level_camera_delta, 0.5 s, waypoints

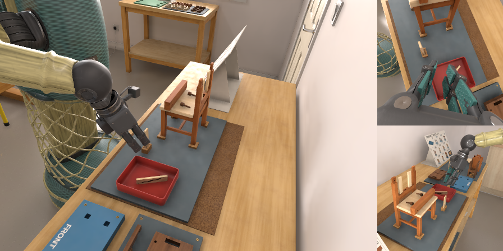R -108 469 524, 33 91 27, 59 2 -80, 24. Camera 612, 5 61 79, 100 -8 0

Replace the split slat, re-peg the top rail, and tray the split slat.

R511478575509439490500
